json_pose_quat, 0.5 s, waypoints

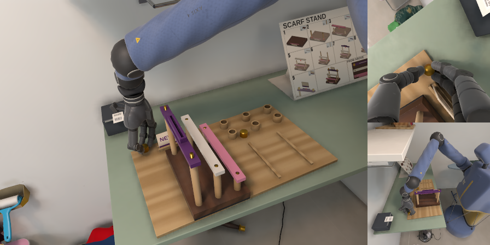R 739 291 42, 4 8 -100, 87 -49 0, 15, tips 0 -21 176, 15 15 178, -15 17 178. Base. Camera 90 203 607, 78 -7 -62, -19 -97 -12
{"arm": {"position": [0.739, 0.291, 0.042], "rotation": [0.024, -0.863, -0.504, -0.036], "gripper": 0.015, "thumb": [0.000, -0.021, 0.176], "index": [0.015, 0.015, 0.178], "middle": [-0.015, 0.017, 0.178]}, "base": [0.000, 0.000, 0.000]}

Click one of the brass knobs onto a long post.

{"arm": {"position": [0.724, 0.291, 0.116], "rotation": [0.010, -0.896, -0.441, -0.041], "gripper": 0.001, "thumb": [0.000, -0.012, 0.173], "index": [0.015, 0.009, 0.175], "middle": [-0.015, 0.009, 0.176]}}
